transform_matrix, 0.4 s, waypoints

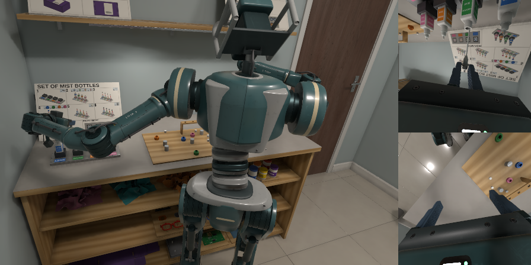R 416 3 256, 0 0 -100, 0 100 0, 110. L 105 725 187, 92 2 -39, 2 99 11, 17. Base. Camera -767 36 663, 89 11 -44, 17 -98 8
right matrix: -1.000 0.000 0.000 0.416 0.000 1.000 0.000 0.003 0.000 0.000 -1.000 0.256; gripper: 0.110
left matrix: -0.390 0.020 0.921 0.105 0.108 0.994 0.024 0.725 -0.914 0.109 -0.390 0.187; gripper: 0.017
base: 0.000 0.000 0.000

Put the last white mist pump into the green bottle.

left matrix: -0.129 -0.011 0.992 0.104 0.114 0.993 0.026 0.723 -0.985 0.117 -0.127 0.184; gripper: 0.014
